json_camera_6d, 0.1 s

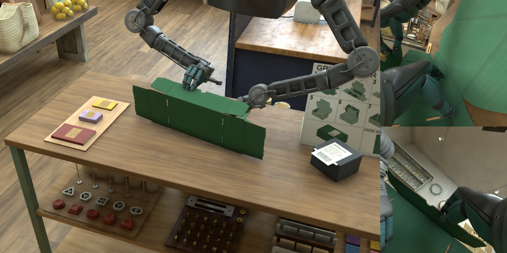R 3 -139 1547, -36 75 -55, 4 -58 -81, 0, tips 14 41 124, 20 54 126, 4 52 125, -12 50 120. L 102 29 1578, -35 93 13, 82 36 -44, 85, tips 15 4 124, 21 -95 125, 4 -96 125, -12 -96 122. Base. Camera 1776, 1 -82 -57
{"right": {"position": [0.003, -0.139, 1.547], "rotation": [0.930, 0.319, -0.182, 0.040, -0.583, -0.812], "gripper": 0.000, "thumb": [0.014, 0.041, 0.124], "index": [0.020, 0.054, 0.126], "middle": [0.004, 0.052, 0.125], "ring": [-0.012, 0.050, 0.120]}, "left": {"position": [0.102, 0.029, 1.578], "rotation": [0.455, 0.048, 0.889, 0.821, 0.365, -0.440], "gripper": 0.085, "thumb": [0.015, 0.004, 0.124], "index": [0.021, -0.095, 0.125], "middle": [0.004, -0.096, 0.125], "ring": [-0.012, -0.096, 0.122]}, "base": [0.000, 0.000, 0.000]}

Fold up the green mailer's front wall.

{"right": {"position": [0.010, -0.139, 1.548], "rotation": [0.931, 0.322, -0.173, 0.053, -0.587, -0.808], "gripper": 0.000, "thumb": [0.017, 0.074, 0.107], "index": [0.019, 0.030, 0.115], "middle": [0.004, 0.048, 0.123], "ring": [-0.011, 0.049, 0.120]}, "left": {"position": [0.104, 0.038, 1.585], "rotation": [0.461, 0.039, 0.887, 0.821, 0.360, -0.442], "gripper": 0.070, "thumb": [0.025, -0.007, 0.125], "index": [0.025, -0.097, 0.125], "middle": [0.004, -0.096, 0.125], "ring": [-0.013, -0.097, 0.122]}, "base": [0.000, 0.000, 0.001]}
